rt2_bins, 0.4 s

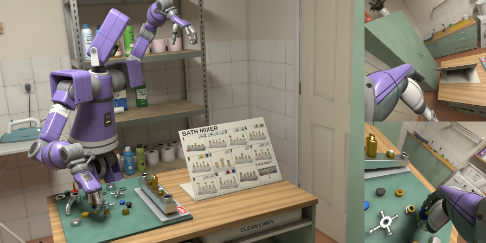R 413 -480 65, 0 0 -100, 97 -25 0, 25, tips 15 27 124, 24 67 125, 6 66 125, -10 41 58. L 348 279 616, 0 0 -100, -100 0 0, 96, tips 15 12 123, 21 -106 124, 4 -106 125, -13 -107 122. Base. Camera 1454 -1400 704, -55 80 -24, 83 55 -7

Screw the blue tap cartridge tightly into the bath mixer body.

0 130 179 147 128 127 182 230 128 128 128 128 128 128 128 128 128 128 129 127 128 128 128 128 128 128 0 128 128 128 128 128 128 128 128 128 128 128 128 128 128 128
